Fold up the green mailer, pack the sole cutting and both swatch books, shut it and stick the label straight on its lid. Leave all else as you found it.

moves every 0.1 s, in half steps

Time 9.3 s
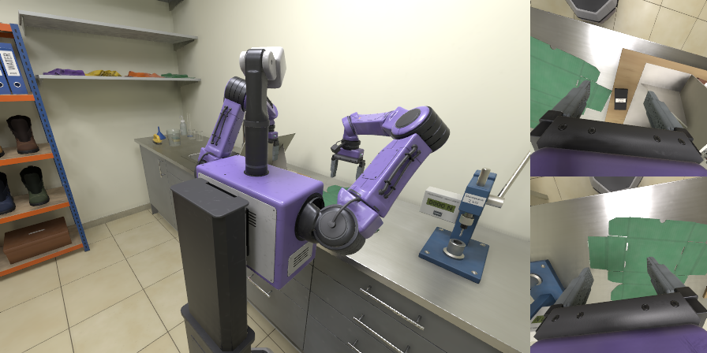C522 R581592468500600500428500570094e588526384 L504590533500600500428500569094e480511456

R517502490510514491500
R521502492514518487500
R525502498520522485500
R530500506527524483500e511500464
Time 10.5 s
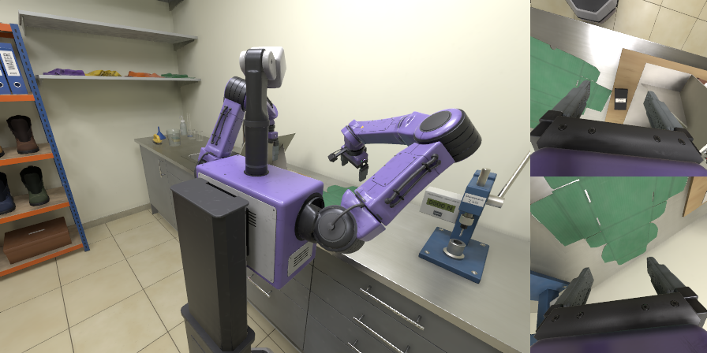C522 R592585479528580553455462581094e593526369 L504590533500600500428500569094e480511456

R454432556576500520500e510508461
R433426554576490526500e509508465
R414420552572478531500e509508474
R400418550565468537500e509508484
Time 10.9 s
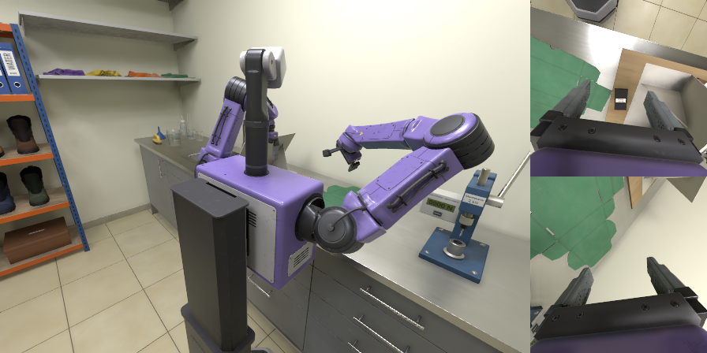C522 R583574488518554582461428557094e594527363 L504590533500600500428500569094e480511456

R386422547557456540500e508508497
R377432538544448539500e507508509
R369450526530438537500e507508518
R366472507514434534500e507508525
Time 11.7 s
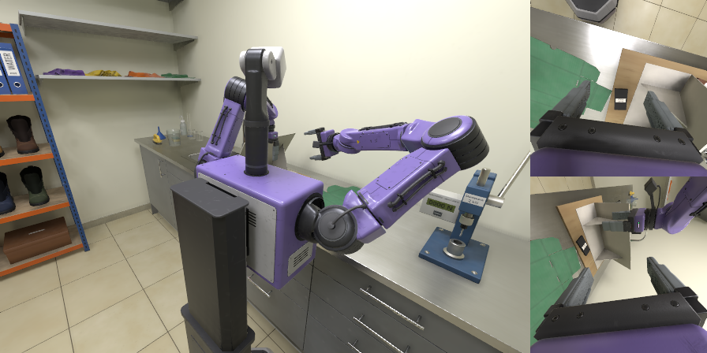C522 R545564491450531580473406520094e596529368 L504590533500600500428500569094e480511456

R447596431441454496500e505510528
R473606425435464485500e503508528
R501612426430476474500e503508528
R526610429431486468500e501508527
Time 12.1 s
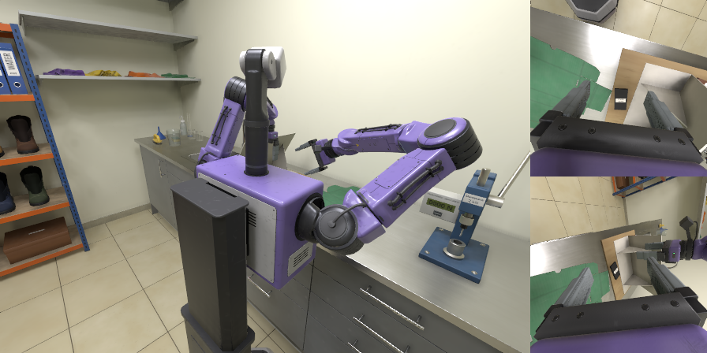C522 R538579480436556553461418541094e596530372 L504590533500600500428500569094e480511456

R550606435434496461500e501508527
R567596440438504456500e500506524
R579584447444510454500e499506523
R587570455451516453500e499506522
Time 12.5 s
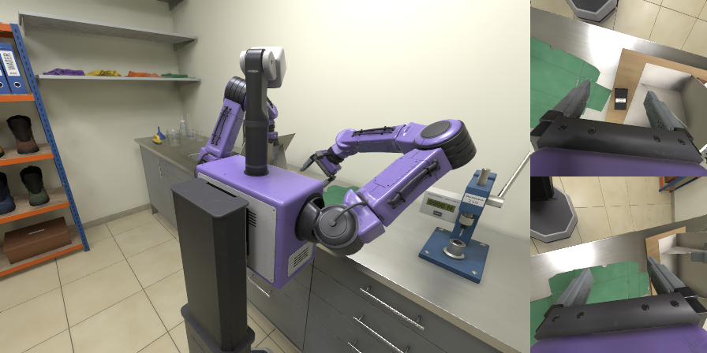C522 R547595469452583528446446565094e597531375 L504590533500600500428500569094e480511456

R590556463460520452500e498506519
R587544470468520453500e499504517
R582532477473520458500e500504515
R573522482479520463500e498502514
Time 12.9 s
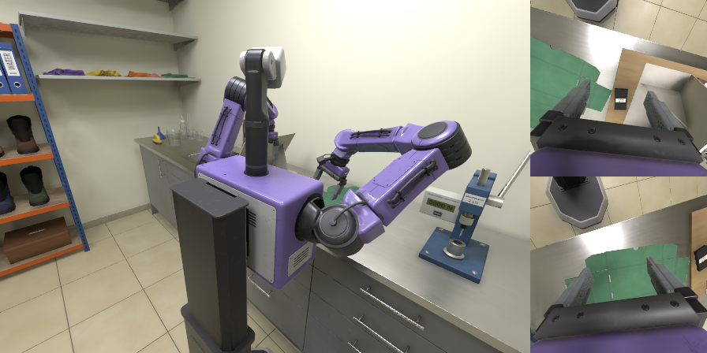C522 R561603464476596514443475578094e597532377 L504590533500600500428500569094e480511456

R563516486484518467500e499502513
R550510491490514474500e499502508
R535506494493510482500e499502506
R521504496497506488500
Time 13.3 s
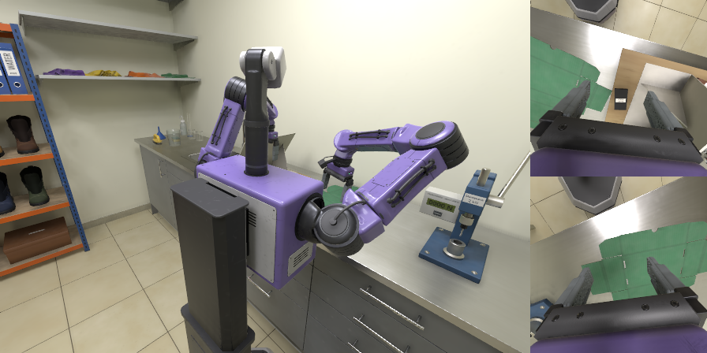C522 R570605462493599508447489584094e597533379 L504590533500600500428500569094e480511456

hold
hold
hold
R500500500
L501504498499500502500
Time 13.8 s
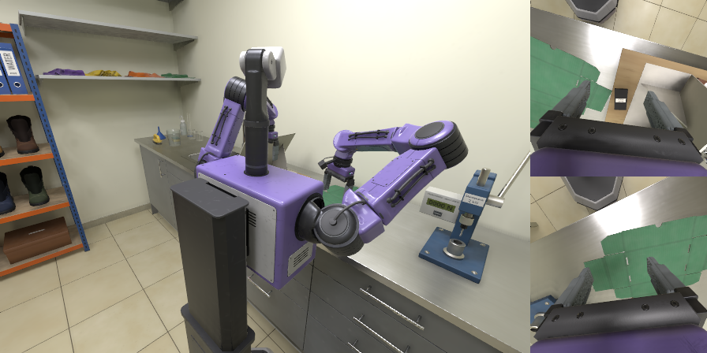C522 R571606462496600508448491585094e597533379 L504590533500600500428500569094e480511456

L504518491494504504500e496500514
L511538479487508510500e493502532
L518562464478512515500e485504555
L525580452472518520500e478510576
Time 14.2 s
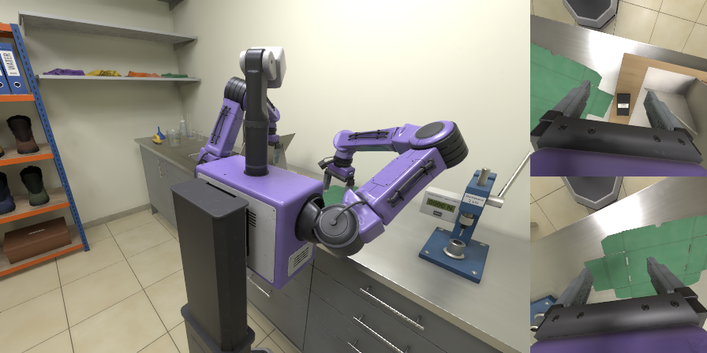C522 R571606462496600508448491585094e597533379 L505594530496600494430501571094e479511459

L534590441469524521500e472518595
L541590435471528522500e466526609
L551580433475532518500e457536619
L559564438483532510500e449548624
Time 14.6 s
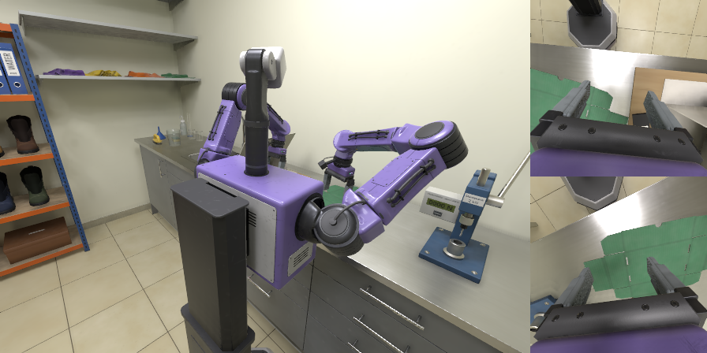C522 R571606462496600508448491585094e597533379 L511609520482596480440506580094e474514475

L569544451491530500500e442558623
L574522471500524489500e436566618
L576500491507516479500e432572608
L573482512512506472500e429574594
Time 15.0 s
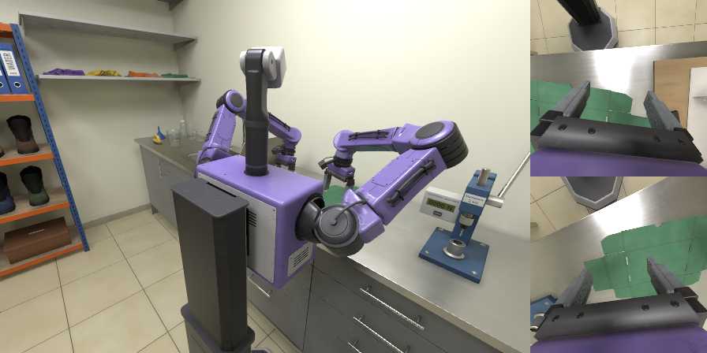C522 R571606462496600508448491585094e597533379 L523614514481596480453509588094e465524494

L563468530516496468500e431572579
L552460542518490469500e435566564
L538458547517486470500e444558548
L527464542515486476500e455546533
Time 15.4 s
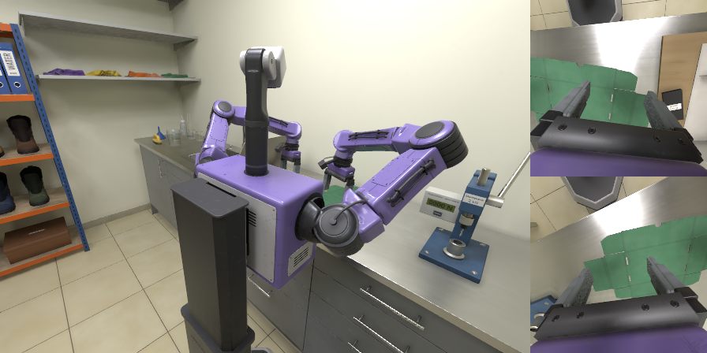C522 R571606462496600508448491585094e597533379 L531610519495599487453509588094e454535505

L517474531509488484500e469532521
L510484517
hold
L501498503501500498500
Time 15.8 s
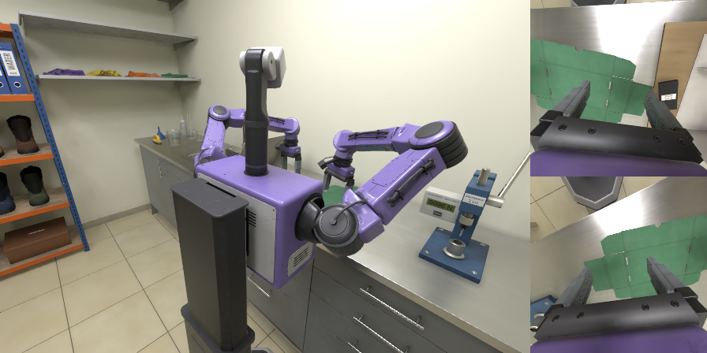C522 R571606462496600508448491585094e597533379 L534606524504600492448509585094e451538507

hold
hold
hold
hold
R500506500e502510501 L501506498e500508500
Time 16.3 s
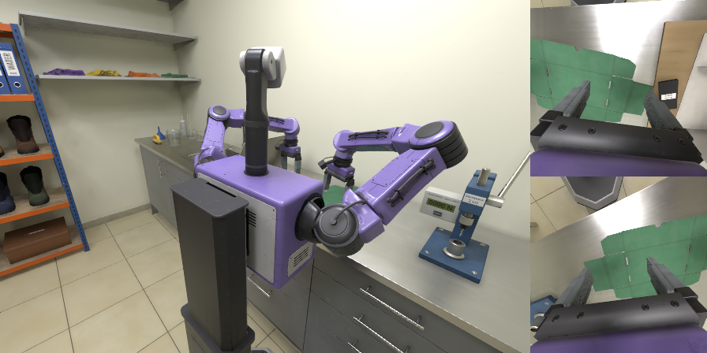C522 R571606462496600508448491585094e597533379 L534606524505600492448509585094e450539508

R500522500e502524501 L501522498e500522500
R500540500e502540501 L500540500e500538500
R500558500e501552503 L500560500e502550501
R500564500e501556503 L500564500e502556501
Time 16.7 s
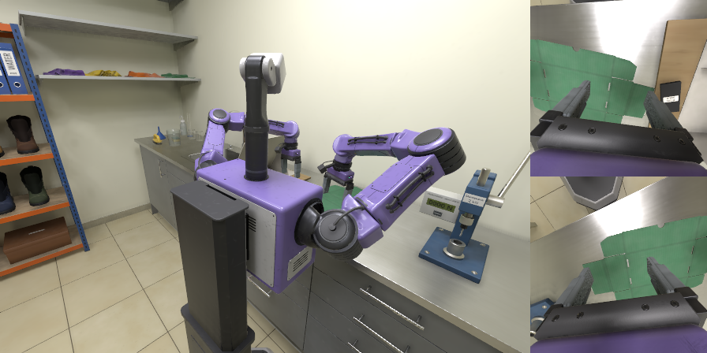C522 R571609462496600508448491585094e597538379 L534609524505600492448509585094e451543508

R500564500e499556502 L500564500e500558500
R500558500e499556502 L500558500e500558500
R500554500e500556500 L500556500e500556500
R500554500e500556500 L500554500e500556500
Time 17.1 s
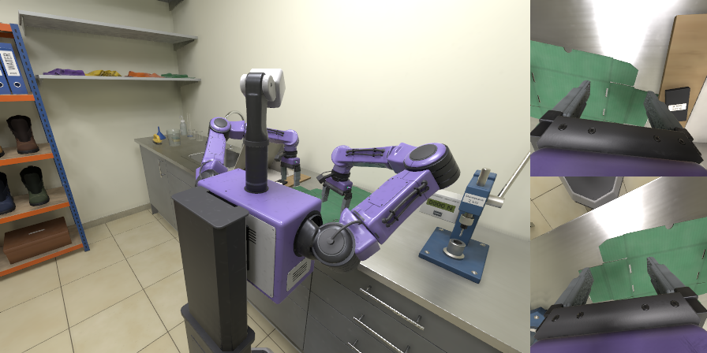C522 R571621462496600508448491585094e597547380 L534621524505600492448509585094e451552508

R500552500e500556500 L500552500e500554500
R500542500e499552497 L500542500e499552497
Le499534497
hold
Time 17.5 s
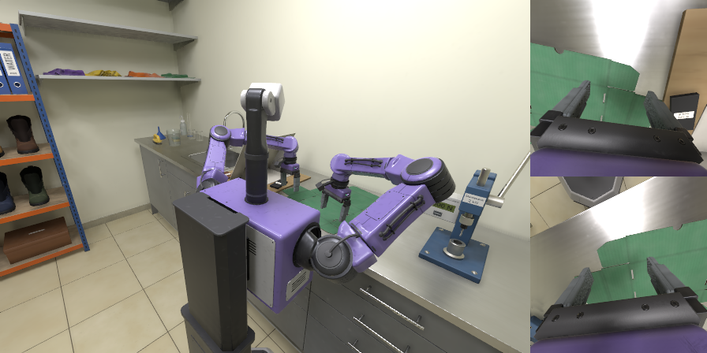C522 R571628462496600508448491585094e597555379 L534628524504600492448509585094e451560508

R501502498
hold
hold
R500502500
hold
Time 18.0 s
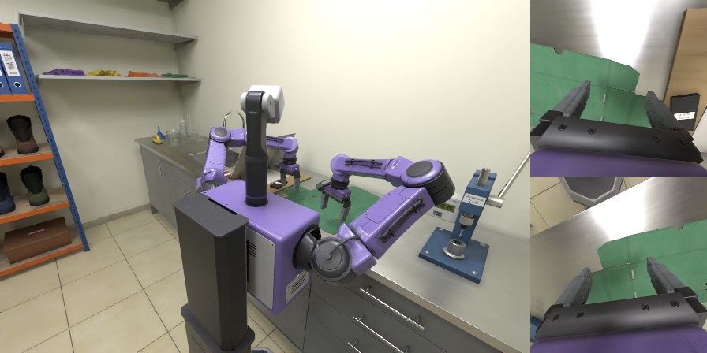C522 R571628462496600508448491585094e597555379 L534628524505600492448509585094e451561507

R501506498500500500481 L497506501500500500481
R504530491 L495528507
R508556482500500500478 L489556515500500500461
R512576477 L487576520
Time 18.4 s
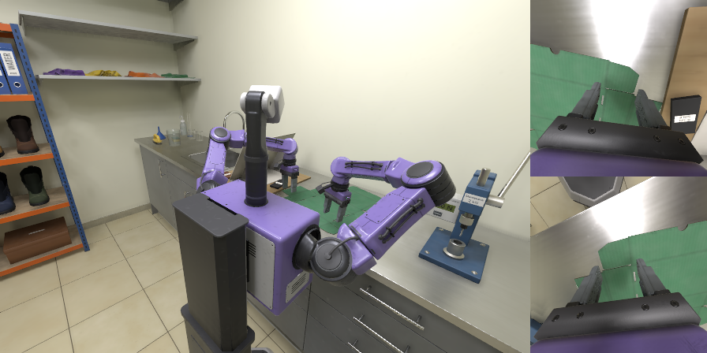C522 R572631461496600508448491585055e598556379 L533631525505600492448509585055e450562508

R513580475499500502500e522530494 L484580521e494534519
R508564482e519526497 L488564517e495530515
R505544489e514522502 L492544509
R501528494 L497530503
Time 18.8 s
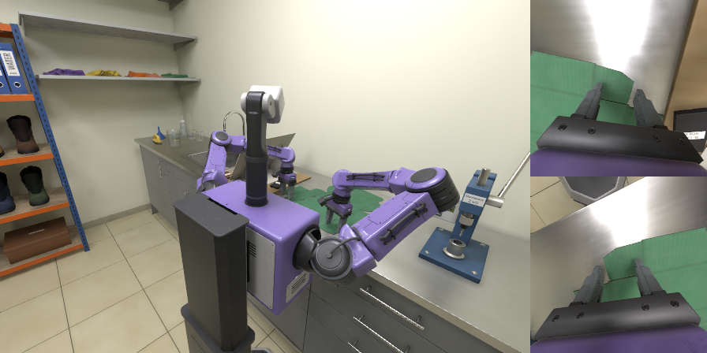C522 R573642458495600507448491585055e600560378 L531642527504600492448509585055e450567511

R501522498 L497520501
L500514500
R500508500
hold
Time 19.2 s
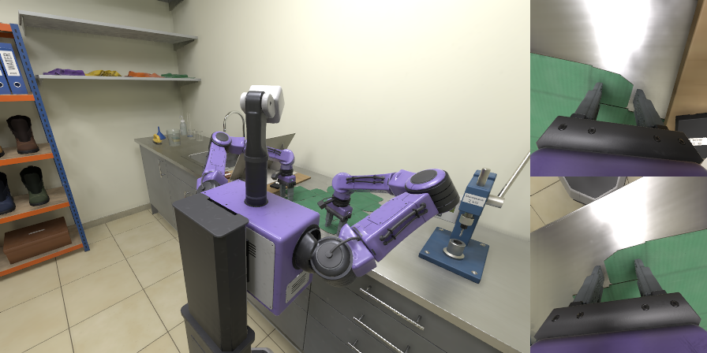C522 R573644458495600507448491585055e601561379 L531644527505600493448509585055e450568511

R500506500500500500500
L500504500500498500500
hold
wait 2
R498504506 L504504495
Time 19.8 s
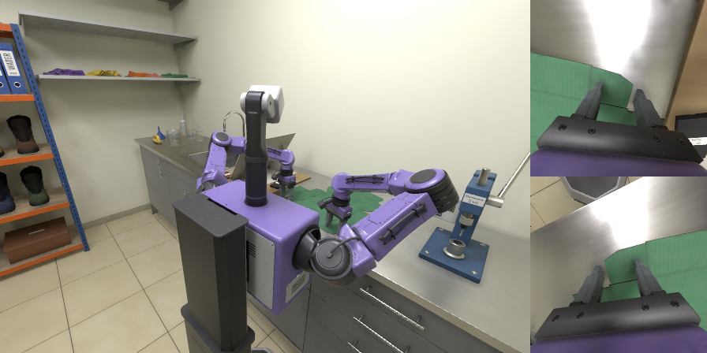C522 R573644458496600507448492585055e601561379 L531645528505600493448508585055e450567511

R493504510 L507504490
R492504514 L508504486
R490504518 L511502485
R491502516 L507502488
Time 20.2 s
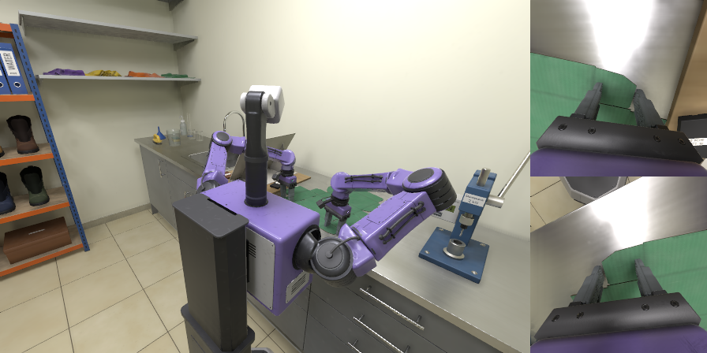C522 R573644459496600506448492585055e600561381 L532645526504600494448508585055e451567511

L506500492
R496494509500500500500 L505492493502500501500
R496486509494500498500 L505484493506500502500
R495474511488500493500 L506474492512500507500
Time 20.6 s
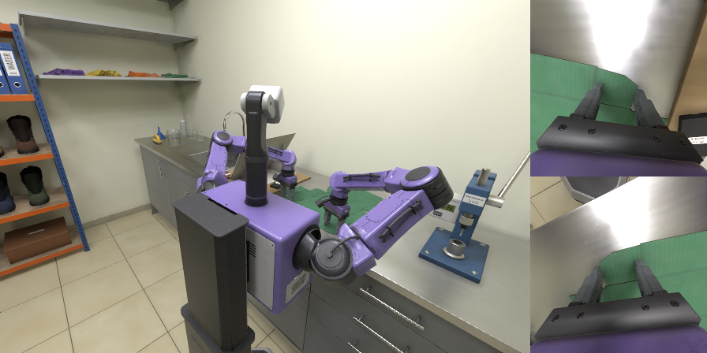C522 R572644460497600504448494585057e599560382 L532644526503600495448506585056e452566510

R493466512483500488500 L507468488518500510500
R489464515478500486500 L510466482524500515500e533462475
R490466518478500486500 L510468482524500515500
R500478500496500498500e493494501 L500480500506500502500
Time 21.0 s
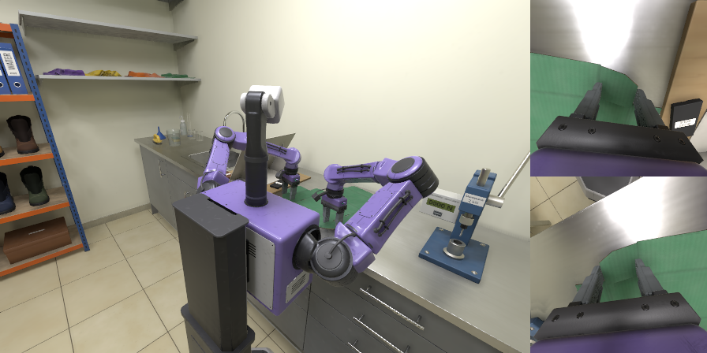C522 R572639461504600492448509585057e592556389 L533639525495600507448491585056e456560507

R512494481521500511500e539514436 L489496519480500487500
R515520476542500525500e575540391 L485522524458500475500
R511538481551500529500e580558384 L489538519450500470500
R502536490540500524500 L494536508460500476500
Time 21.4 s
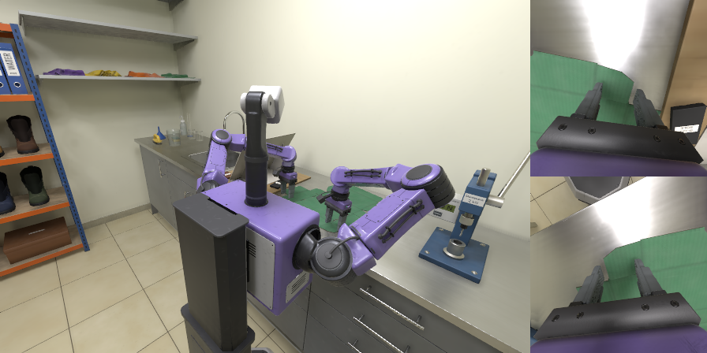C522 R573640458495600507448492585055e600560378 L531640527504600493448509585055e450566510

hold
hold
R498502499504500502500
hold
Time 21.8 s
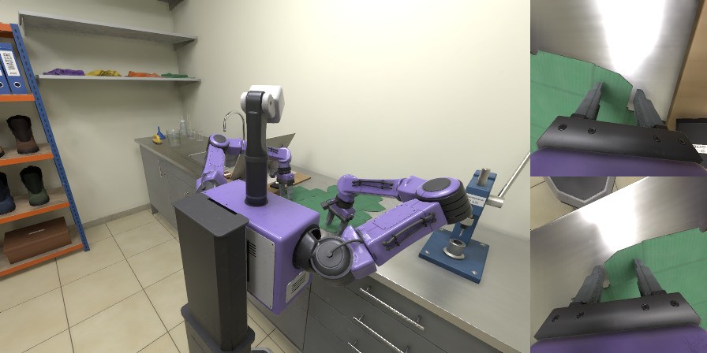C522 R573643458489598517449480584055e604564372 L531643528511598483449521583055e447570512

hold
hold
R500500504502500501488 L503500497498502499488
R500498509506498502500 L507498494493502495500
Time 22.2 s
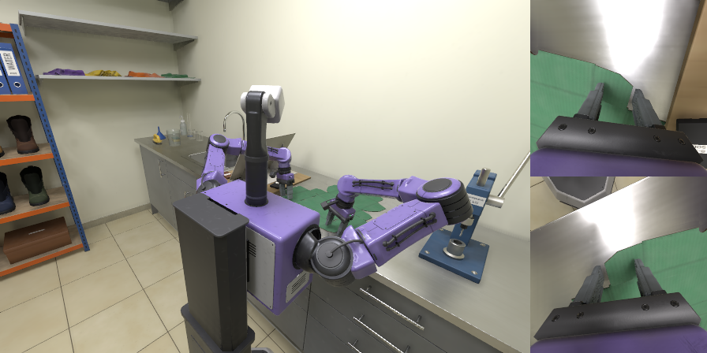C522 R573643458489598518449479584054e604564372 L531643528511598482449521583043e447570512

R499482513518498510500 L508482491481502489500
R496462514531500518500 L509464489469500482500
R491448516542500525500 L510450482458500475500
R487444520545500528500 L513446475456500475500
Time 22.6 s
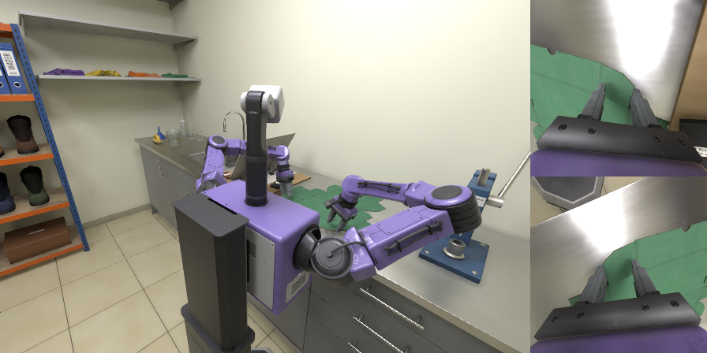C522 R573640459484595527450469581045e607567365 L532640527516595473450532581044e445572513

R482448527540500524500 L517450470460500476500
R482454531531500518500e511528470 L519456471469500482500
R476464540e504510506 L523464462
R473476547507500505500 L526474455493500495500
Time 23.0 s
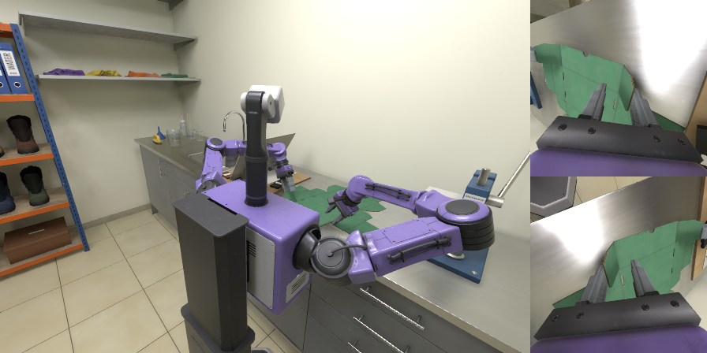C522 R570631464472584546456446572043e609571359 L535632522528584454456554572043e443575514

R470492550494500498500 L529492449506500502500
R470510548486500492500 L527510453516500509500
R477526538476500485500 L521526461524500515500e529476493
R489534521470500478493 L512534477532500516493
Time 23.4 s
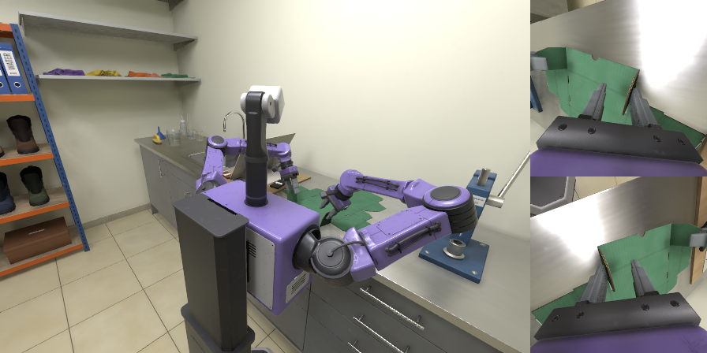C522 R566632471475588541454452575043e606567371 L539632514525588459454548575043e446571513

R507538490467506466500 L496536509547496512500
R521534466470508454480e451440542 L480534535555492504480
R526522461483510464500 L478522541539490500500
R521508472498508484485 L485508530513492495485
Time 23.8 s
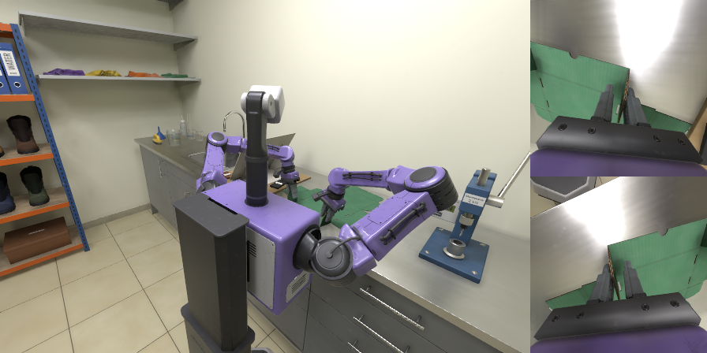C522 R568637469494596527449474582022e599559379 L538637517521596482450526582022e445567511

R514502487507506503500 L497502518493494495500
R512500492509502510500 L501500503486496496500
R515500471505492509500 L494500465490488498500
R518500444502482505500 L479500423496480500500e463492490
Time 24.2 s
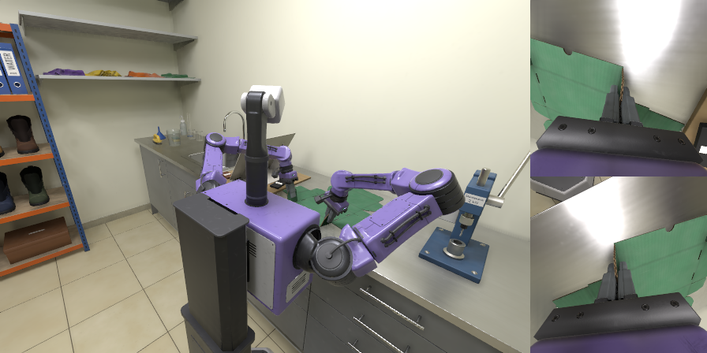C522 R570637467493595530451471582007e601560374 L537637519524595480448530580007e443569511

R521498422501474503500 L470498389498472499500
R523498412502470501500e530544406 L469498371500468500500
R525500413500468500500 L470498367500466500500
R524502419500470500500 L472500373497468501500
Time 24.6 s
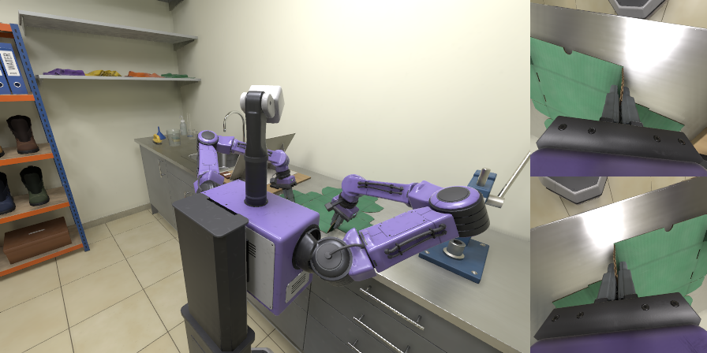C522 R573637455487595529441469574007e606566360 L533637503527595483437531571007e436565508

R518500438498476499500 L479500404497476501500
R512500462501488503505 L485500439496484500505
R512496483507506514500 L492496477483482493500
R517492496511522529500 L498492504469474487500e453546512
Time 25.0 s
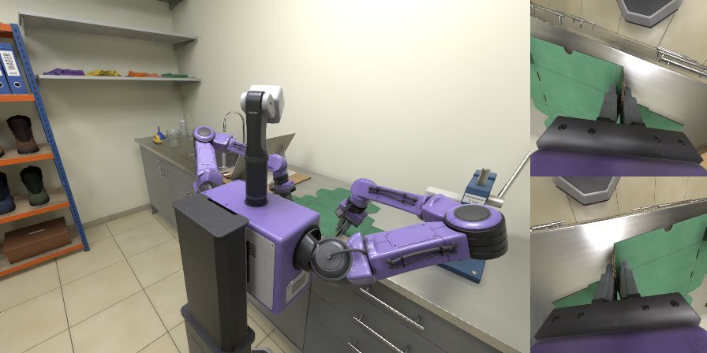C522 R576637446482594529433467566012e608571350 L530637488530594486428532561012e434561505

R520490504507534540500 L504490517459464489500e454554515
R524488506500542546500 L506488522454458495500
R525490508492550549497 L505490524450452505497
R525492507488556554500 L506492527446444509500
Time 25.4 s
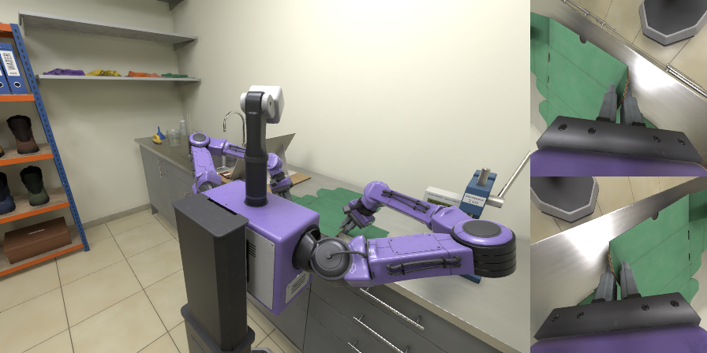C522 R580635446468588535457453577013e609576345 L531635490539588471419547535013e428569507

R524498506482560562500 L504498526437440514504
R522502505475564572493e507532488 L503502523426436520490
R521506502469574582500 L502506520415424526492
R520508500461588590500 L500508520407410534500
